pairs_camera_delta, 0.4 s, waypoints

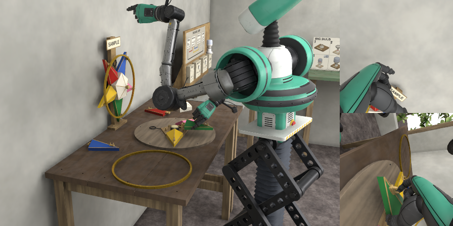R 125 61 1845, -61 65 46, -33 31 -89, 36, tips 15 11 124, 15 80 125, 7 45 63, -10 42 56, -22 41 51. L -119 -439 1606, -19 -19 96, 98 4 20, 72, tips 15 12 123, 15 -106 124, 6 -44 74, -10 -40 66, -21 -39 60. Base. Camera 720, 0 -95 -33

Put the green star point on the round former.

R: position x=-1 y=+6 z=+4 grip=-15 thumb thumb_x=+0 thumb_y=+13 thumb_z=-1 index index_x=+1 index_y=-12 index_z=-1 middle middle_x=+0 middle_y=+0 middle_z=+0 ring ring_x=+0 ring_y=+0 ring_z=+0 little little_x=+1 little_y=+0 little_z=+0 | L: position x=+0 y=+0 z=+0 grip=-1 thumb thumb_x=+0 thumb_y=+0 thumb_z=+0 index index_x=+0 index_y=+0 index_z=+0 middle middle_x=+0 middle_y=+0 middle_z=+0 ring ring_x=+0 ring_y=+0 ring_z=+0 little little_x=+0 little_y=+0 little_z=+0 | base forward=+0 left=+0 turn_left=+0.0
